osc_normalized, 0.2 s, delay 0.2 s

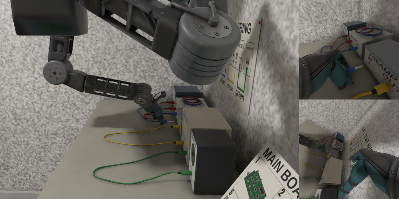R 390 -96 464, 8 -10 -99, 60 80 -3, 96, tips 15 -12 123, 21 106 124, 4 106 125, -13 107 122. L 421 250 21, 40 -12 -91, -28 -96 0, 3, tips 18 -33 106, 18 -58 108, 7 -45 63, -10 -43 56. Base. Camera 59 -849 495, 25 92 -30, 97 -25 2

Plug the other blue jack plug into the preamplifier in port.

[0.000, 0.000, 0.000, 0.000, 0.000, 0.000, -1.00, 0.000, 0.000, 0.000, 0.000, 0.000, 0.000, 0.000, 0.000, 0.000, 0.000, 0.000, 0.000, 0.000, 0.000, 0.000, 0.000, 0.000, 0.000, 1.00, 0.000, 0.000, 0.000, 0.000, 0.000, 0.000, 0.000, 0.000, 0.011, 0.000, 0.007, 0.006, 0.000, 0.000, 0.000]
